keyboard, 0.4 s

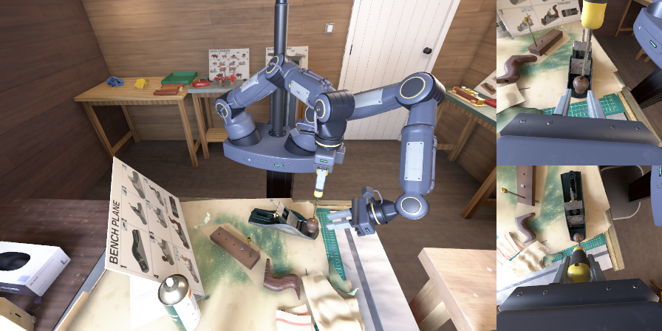R 189 436 505, 0 100 0, 37 0 93, 32. L 238 590 481, -77 57 28, 34 0 94, 30. Base. Camera 670, -3 59 80, 100 5 0

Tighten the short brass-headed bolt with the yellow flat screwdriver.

R> a1 q47 x31
